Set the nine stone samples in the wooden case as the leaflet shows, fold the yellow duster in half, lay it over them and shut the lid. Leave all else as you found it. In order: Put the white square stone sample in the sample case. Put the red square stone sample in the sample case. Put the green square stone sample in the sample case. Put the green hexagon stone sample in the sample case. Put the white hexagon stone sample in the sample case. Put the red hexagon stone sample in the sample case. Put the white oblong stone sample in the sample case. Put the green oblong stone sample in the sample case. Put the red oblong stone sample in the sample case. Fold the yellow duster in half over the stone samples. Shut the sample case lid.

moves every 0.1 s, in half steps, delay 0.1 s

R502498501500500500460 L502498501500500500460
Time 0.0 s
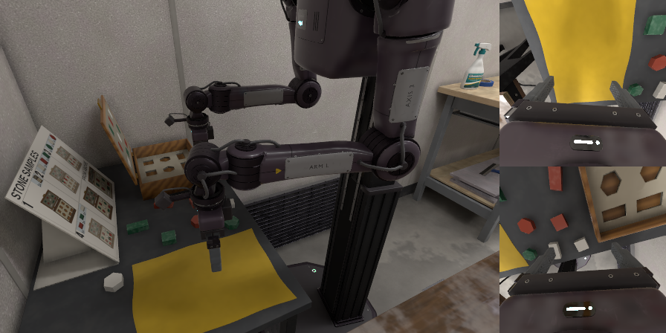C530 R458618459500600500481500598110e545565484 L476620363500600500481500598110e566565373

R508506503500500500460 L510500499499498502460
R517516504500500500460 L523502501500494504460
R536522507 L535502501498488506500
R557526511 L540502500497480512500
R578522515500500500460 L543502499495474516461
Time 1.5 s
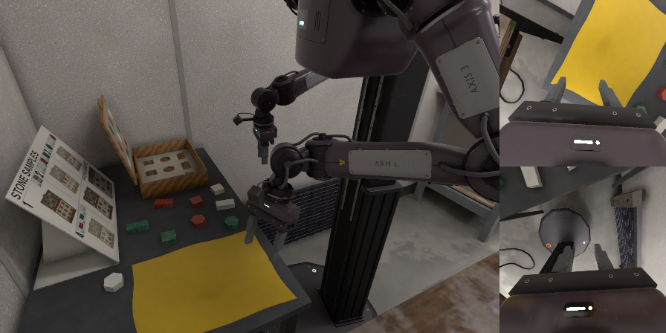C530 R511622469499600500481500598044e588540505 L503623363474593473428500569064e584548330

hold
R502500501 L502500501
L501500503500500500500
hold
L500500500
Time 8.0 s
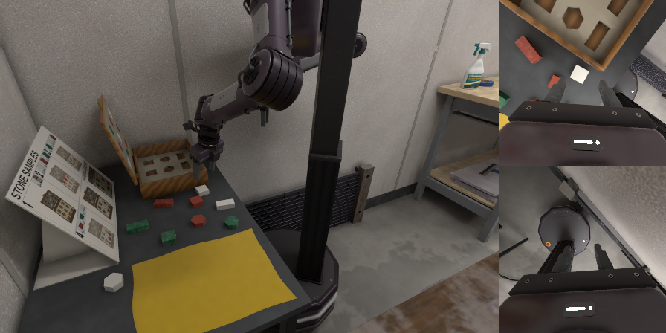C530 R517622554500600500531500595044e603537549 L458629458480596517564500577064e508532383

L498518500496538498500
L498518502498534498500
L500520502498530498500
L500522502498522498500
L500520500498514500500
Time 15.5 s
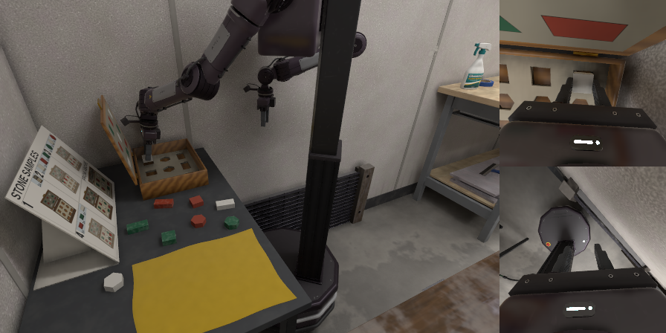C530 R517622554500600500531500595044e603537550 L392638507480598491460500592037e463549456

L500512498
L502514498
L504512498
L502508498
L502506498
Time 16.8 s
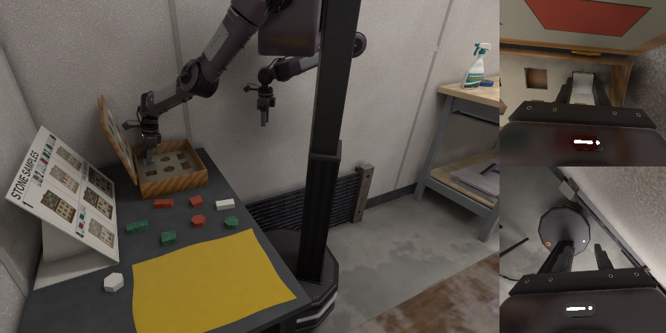C530 R517622554500600500531500595044e603537550 L392643507480598491460500592037e463548459

hold
hold
L502492498
L500478498
L506456496
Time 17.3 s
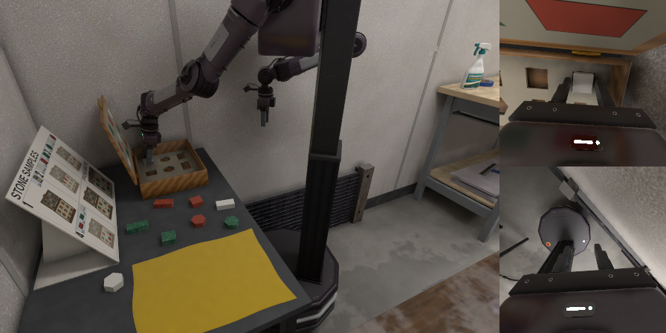C530 R517622554500600500531500595044e603537550 L392642507480598491460500592047e463548459

L519436491
L540434479
L565446463
L582466448498498500517
L588486440498496500500
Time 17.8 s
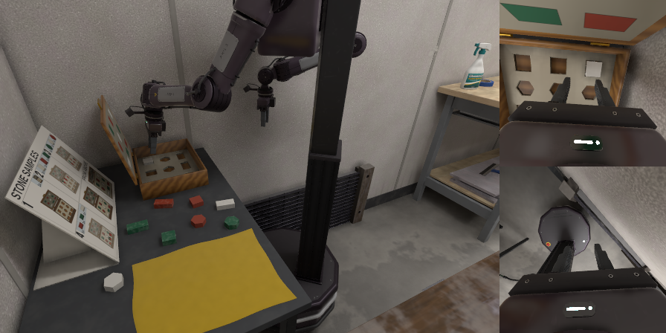C530 R517622554500600500531500595044e603537550 L403627502480598492460500592047e472556447

L589498436500496500500e575524437
L585502432500496500500e573514435
L581502428e575508437
L578502423500496498500e577500437
L574500419
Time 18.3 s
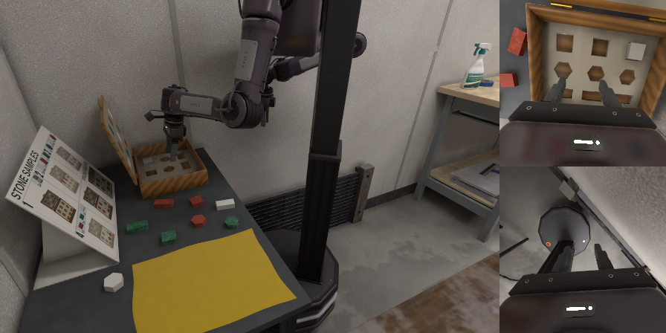C530 R517622554500600500531500595044e603537549 L425626483479597491457500590064e493562428

L570500417498496500500
L566500414498496500500
L560500412500496500500
L555504410500496500500
L551508407e532440418
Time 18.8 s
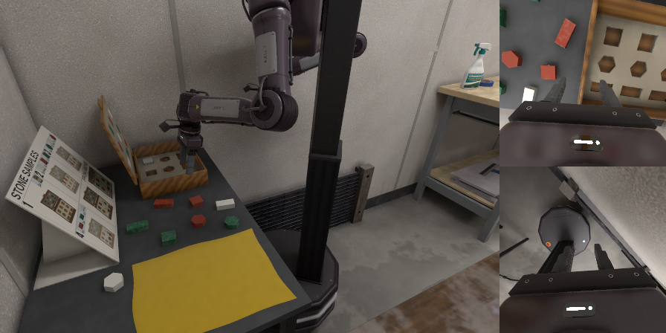C530 R517622554500600500531500595044e602537549 L443626460480597490454500589064e512556409

L542522415500498500500e512434421
L531542432500498500500e495442435
L521548453e487462461
L512542477e485484485
L504526494e490496497
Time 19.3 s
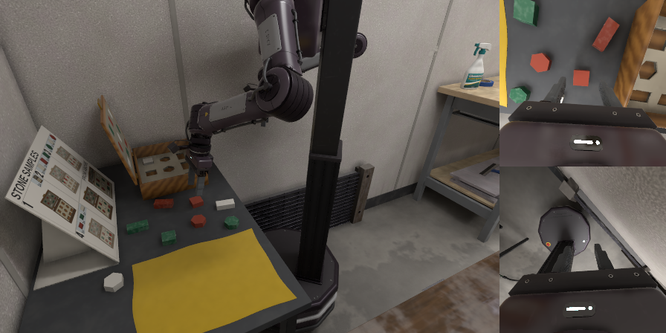C530 R517622554500600500531500595044e603538549 L452635441480597490453500588064e515541390

L500510500e496500502
Le498500502
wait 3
L502498502
L502498504
L502500504
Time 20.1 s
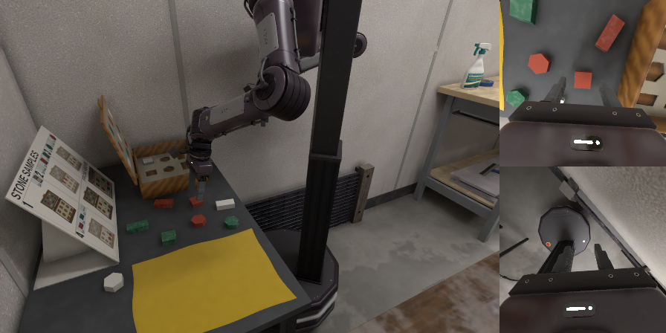C530 R517622554500600500531500595044e603537549 L452637441480597489453500588064e514540390

hold
L502498502500498500500
hold
L502500500
L502510500
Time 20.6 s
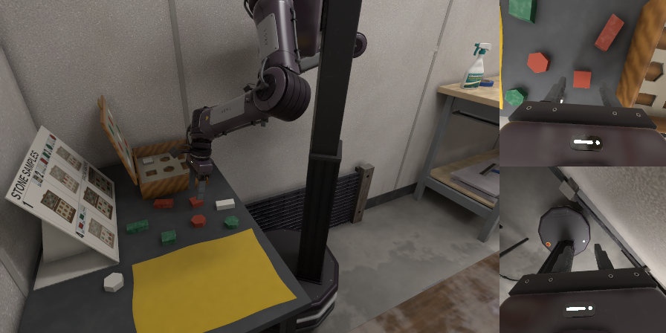C530 R517622554500600500531500595044e603537549 L452637441480597489452500588064e514541390

L500520500
L500528500
L500528502
L502522500
L502516500
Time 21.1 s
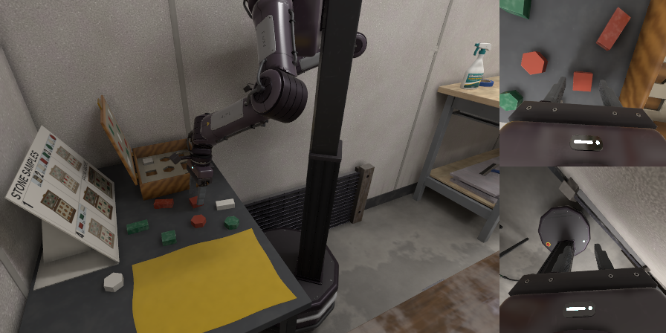C530 R517622554500600500531500595044e603537549 L452643441480597489452500588064e512542391

hold
hold
hold
L502500500498500500468
hold
